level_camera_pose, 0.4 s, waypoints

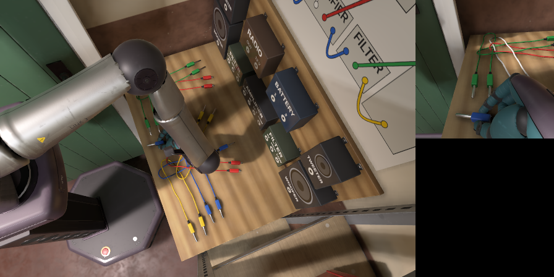R -131 878 264, -63 77 -7, -11 0 99, 2, tips 14 35 124, 15 60 126, 7 45 62, -10 43 56, -22 42 51. Base. Camera 892, 4 95 30, 100 -4 0
R467719316437577493489500599002t500500500i500500500m500500500r500500500l500500500 B500500500

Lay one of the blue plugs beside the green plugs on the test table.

R467720316436577493489500599016t501489500i500507500m500499504r500498504l501497505
